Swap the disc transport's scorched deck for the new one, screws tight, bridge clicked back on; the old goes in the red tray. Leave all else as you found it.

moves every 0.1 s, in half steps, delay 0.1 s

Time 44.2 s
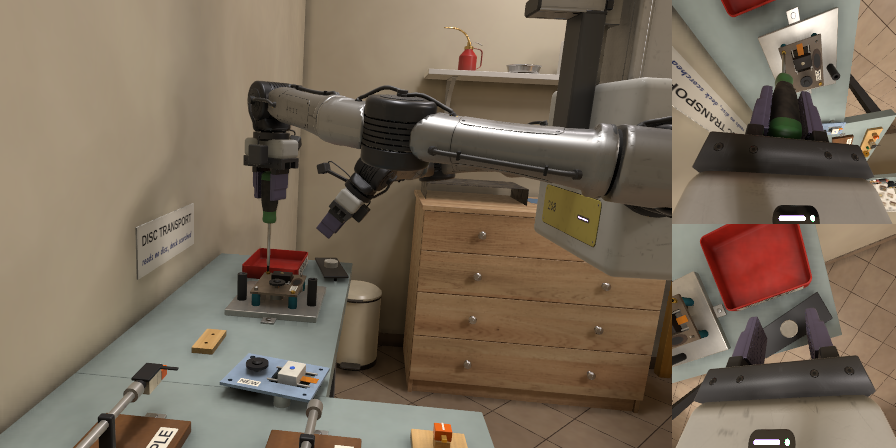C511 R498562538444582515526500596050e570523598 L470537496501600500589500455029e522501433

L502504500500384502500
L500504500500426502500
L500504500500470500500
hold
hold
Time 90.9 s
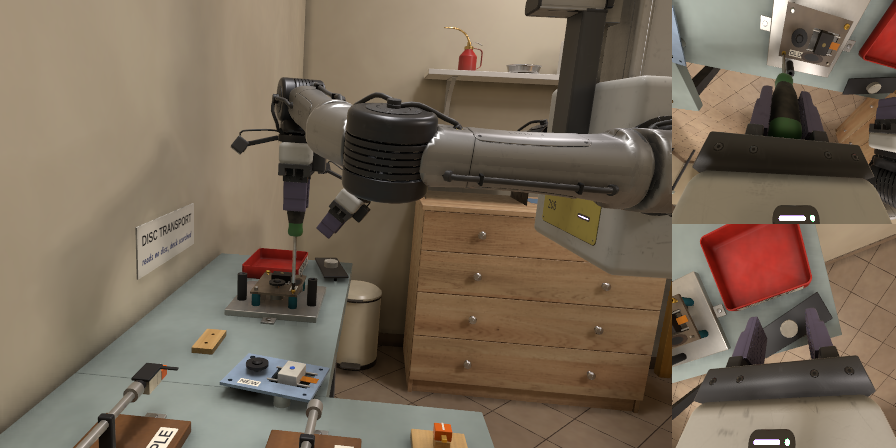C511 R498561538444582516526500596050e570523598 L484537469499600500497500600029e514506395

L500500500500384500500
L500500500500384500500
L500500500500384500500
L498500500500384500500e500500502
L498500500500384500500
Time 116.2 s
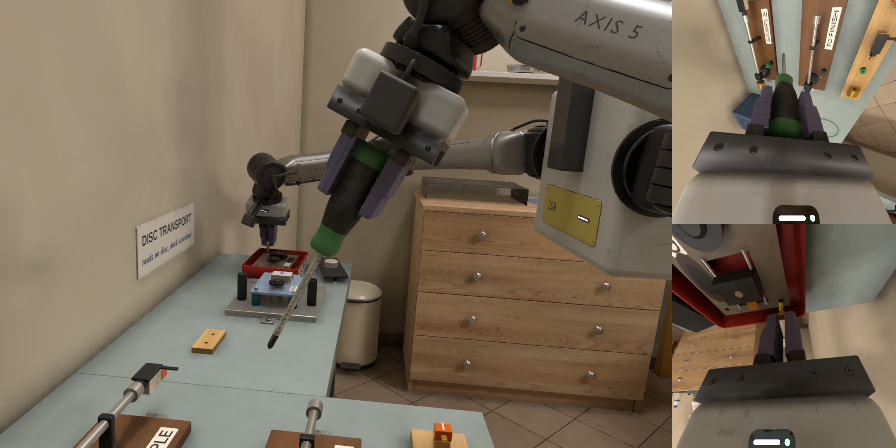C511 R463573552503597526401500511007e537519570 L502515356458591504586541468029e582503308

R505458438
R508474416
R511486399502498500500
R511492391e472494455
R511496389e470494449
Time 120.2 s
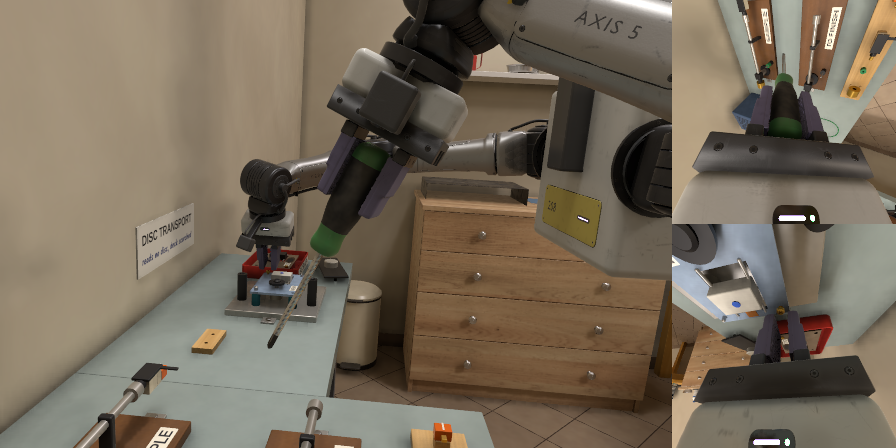C511 R470572499503596528400500509013e524520546 L502515356458591504586541468029e582503308

R500486500498516504500
R500480500494534508500
R500470498491556514500
R500462498489574519500
R502460500487584521500
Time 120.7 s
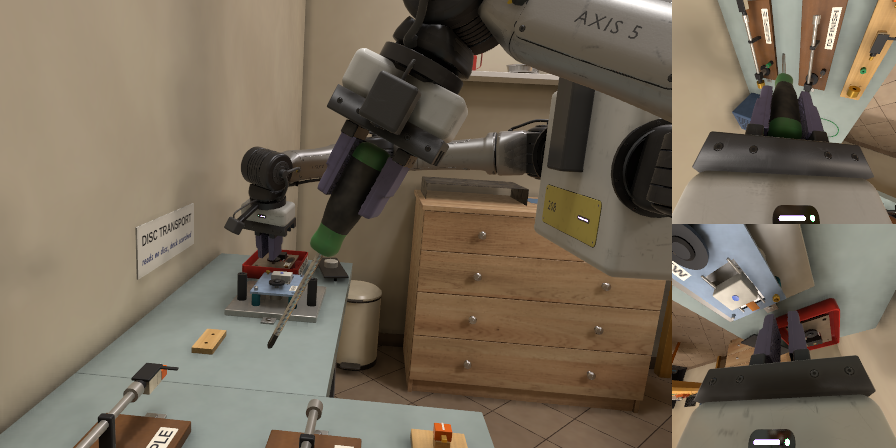C511 R470566499503597523409493540013e525518548 L502515356458591504586541468029e582503308

R504468506487590519500
R509480514485592517500
R515496521485594513500
R519508529484594509500
R522516535484594507500
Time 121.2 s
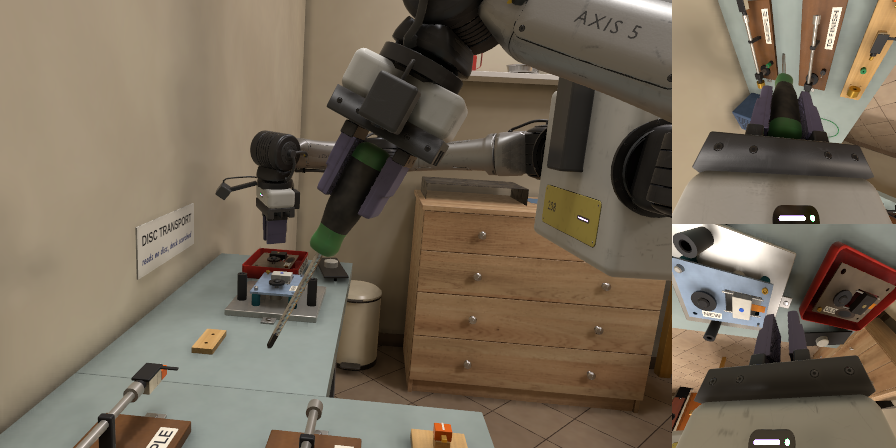C511 R472561502501600508469492595013e528519556 L502515356458591504586541468029e582503308

R522518537484592505500
R520518535484592503500
R515518531484594499500
R509518526484594495500
R503518522484594493500
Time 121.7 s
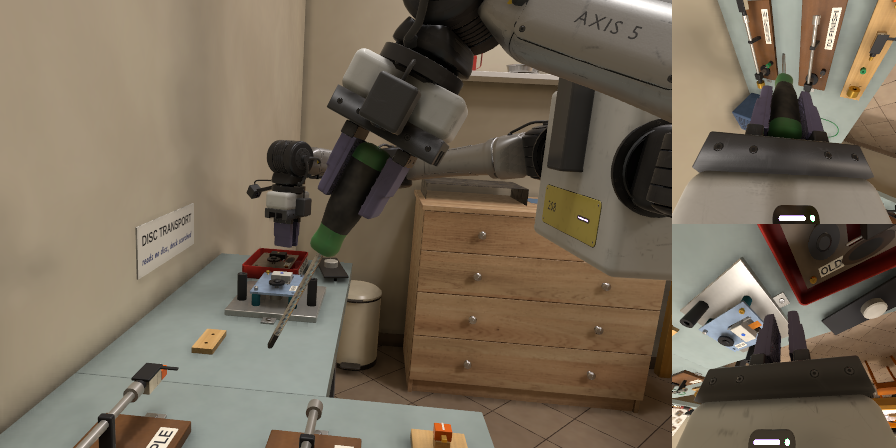C511 R477565511499600493551506586013e537526568 L502515356458591504586541468029e582503308

R499518520484592491500
R497518518483592489500
R495516518483590487500
R495514516483582485500
R495512512487566487500
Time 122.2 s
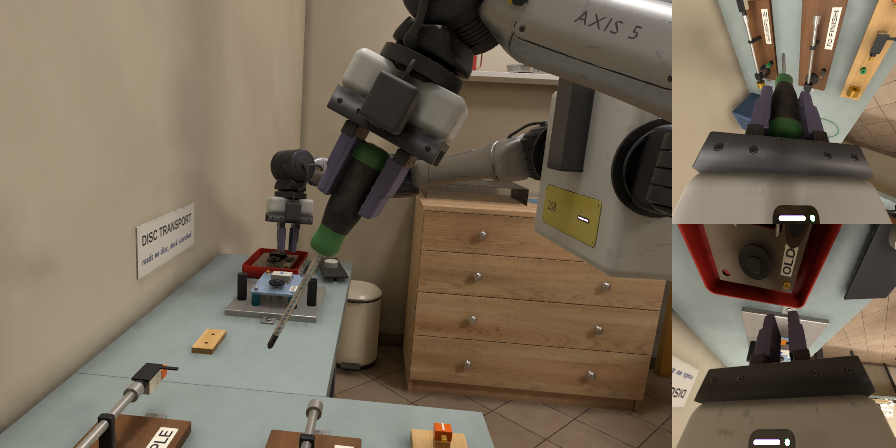C511 R477570516497598479598506518013e543532574 L502515356458591504586541468029e582503308

R496508510492546490500
R498504506494526494500
R500502502
R500502500500502500500
R500500498
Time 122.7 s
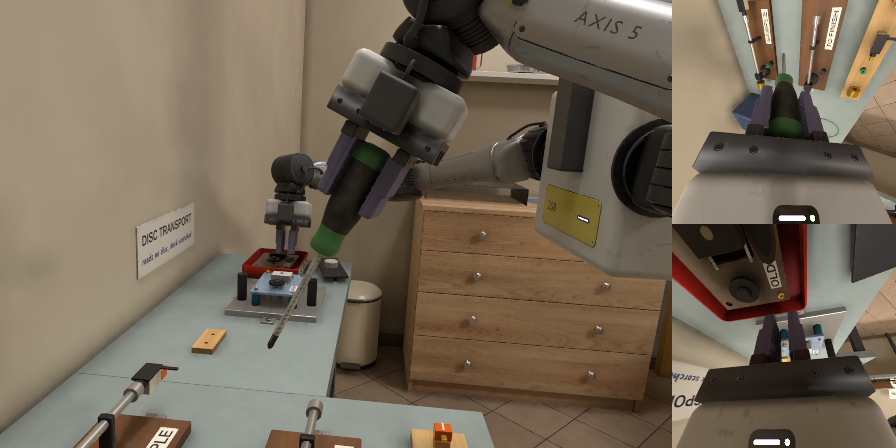C511 R476571518497596474599500488013e545534576 L502515356458591504586541468029e582503308

hold
hold
hold
R500512500
R500526500
R502534500500500498500
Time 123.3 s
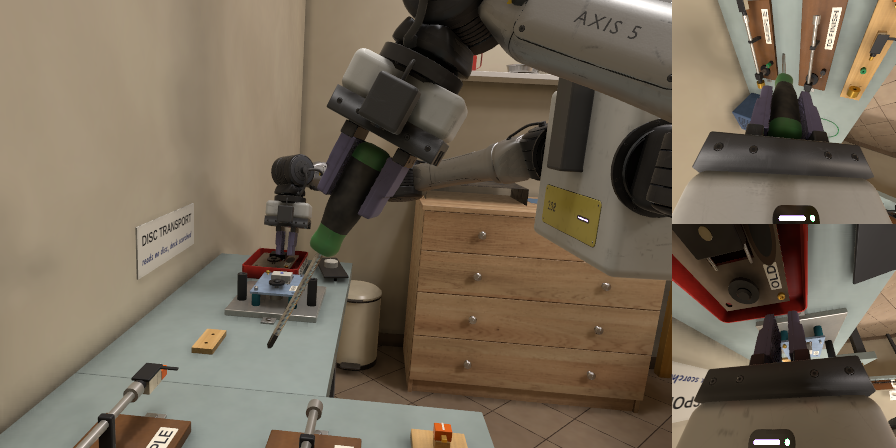C511 R476573518497597474599500488013e545535575 L502515356458591504586541468029e582503308

R502530500
R500522500
R500512500
R500504500
hold
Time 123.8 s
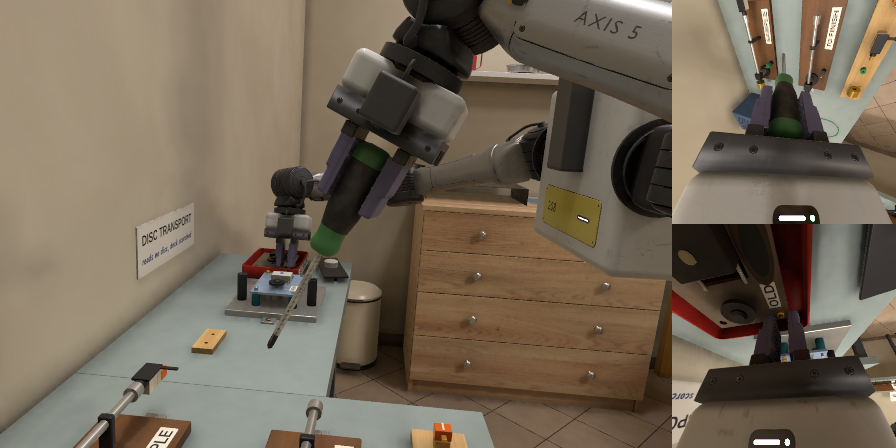C511 R476579518497597474599500489013e546537575 L502515356458591504586541468029e582503308

R500500502500498500487
hold
R500500500500500500500
hold
hold
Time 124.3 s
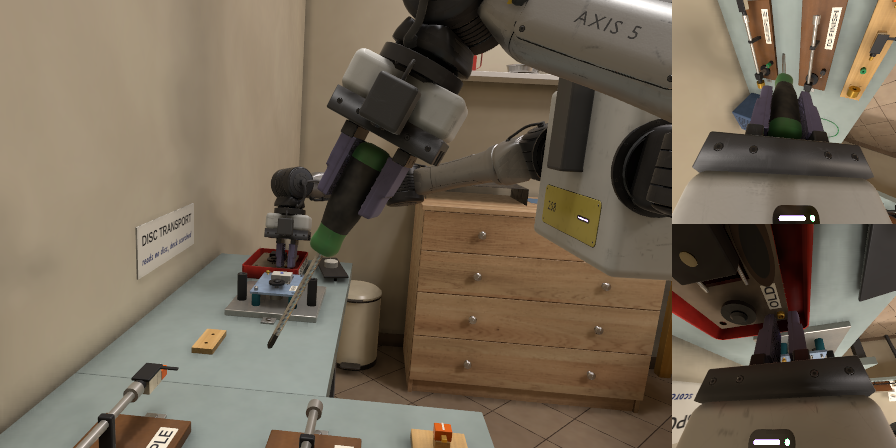C511 R477579518498597474599500489009e546537575 L502515356458591504586541468029e582503308

hold
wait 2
R498496500
R500488500
R500474500
R500462498
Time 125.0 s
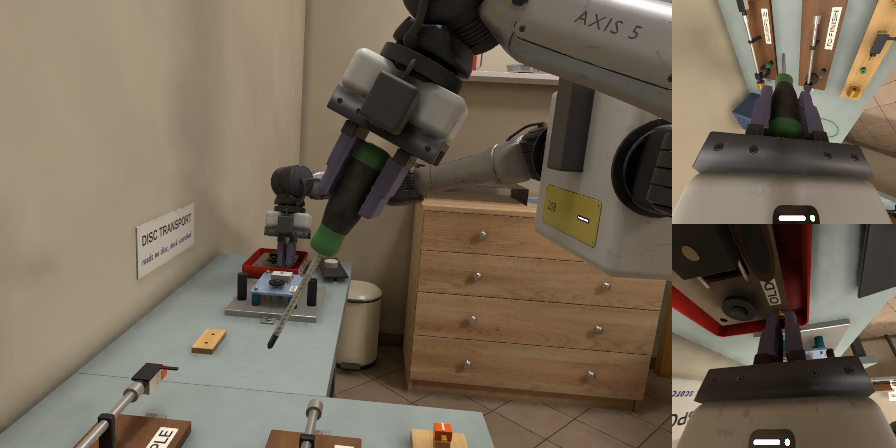C511 R477577518497597474599500489007e546537575 L502515356458591504586541468029e582503308

R501450486
R503446468
R505458440
R508474418500498500500
R513486399
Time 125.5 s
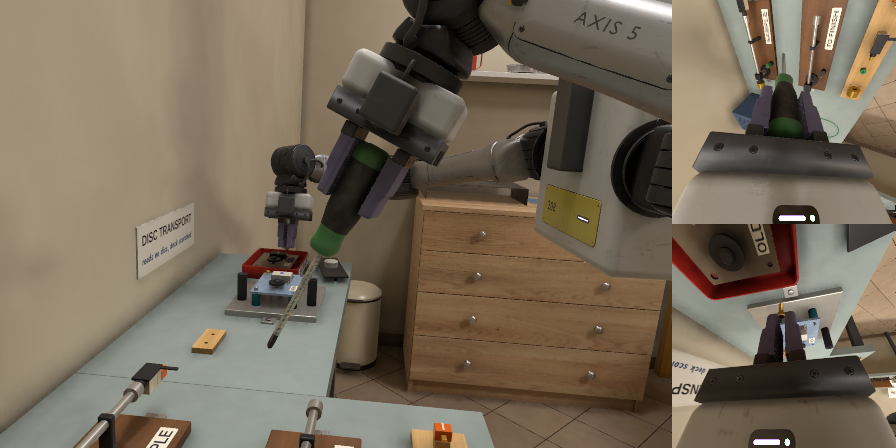C511 R477566509497597474599500489007e542533573 L502515356458591504586541468029e582503308

R513494391
R513496389
R511498391
R513502397
R514510407500498500500
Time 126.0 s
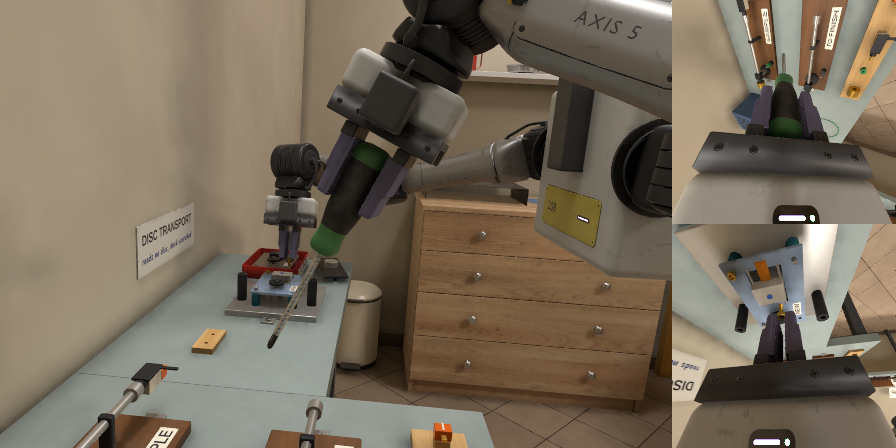C511 R481564481498597474599500490007e533534558 L502515356458591504586541468029e582503308

R513520427
R512528447
R511526469
R507518484
R502510494
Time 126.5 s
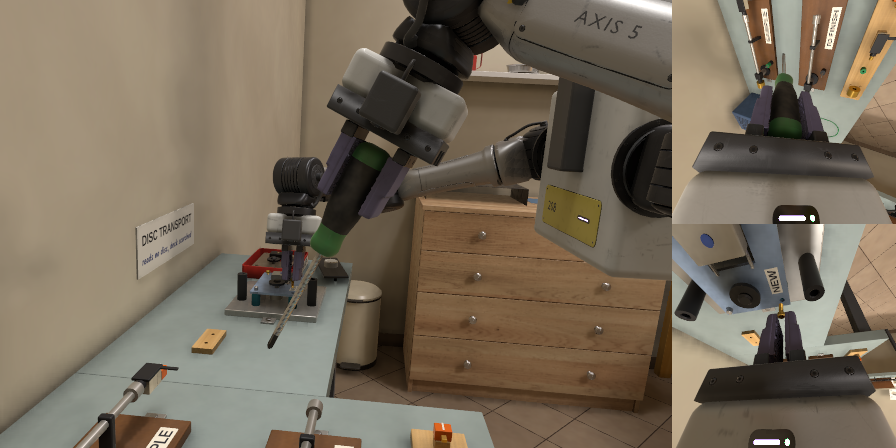C511 R484570466498597474600500491007e528538546 L502515356458591504586541468029e582503308

hold
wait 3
R500502500
R500504500
R500504500502500500500
R500504500
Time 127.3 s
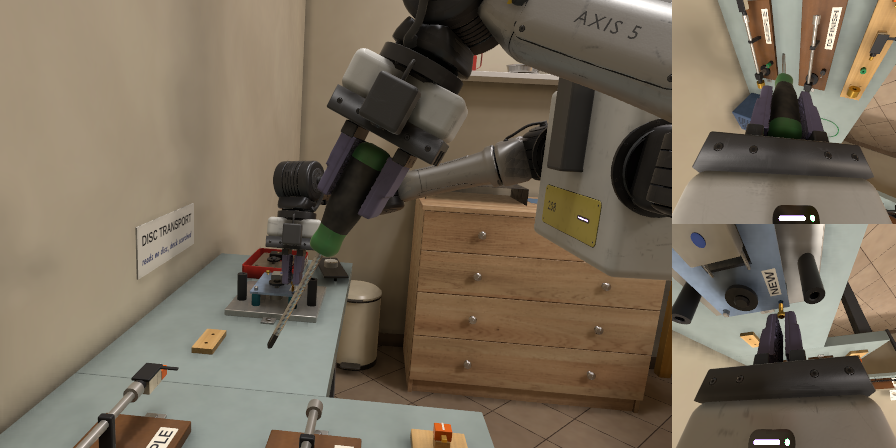C511 R484571465498597474600500491007e528539545 L502515356458591504586541468029e582503308

R500504500
R500508500
R500510500
R500512500
R500512500
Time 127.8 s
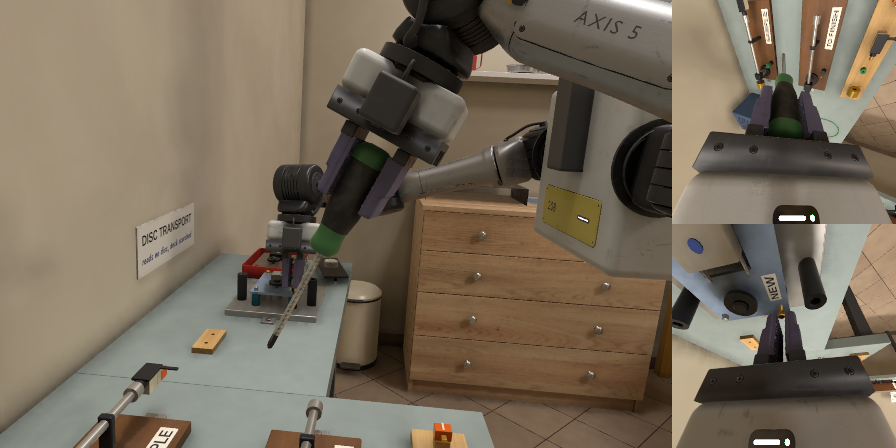C511 R484573466498597475600500491007e529539545 L502515356458591504586541468029e582503308

R500508500
R498504500
hold
L500500500
hold
R498502500500500500510
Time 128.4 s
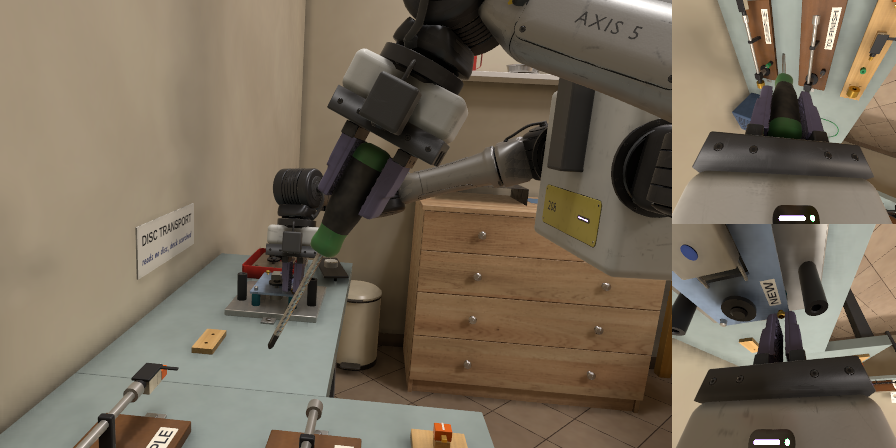C511 R484574465498597475600500491007e529540545 L502515356458591504586541468029e582503308

R498502500500500500506
hold
hold
hold
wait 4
R500494500
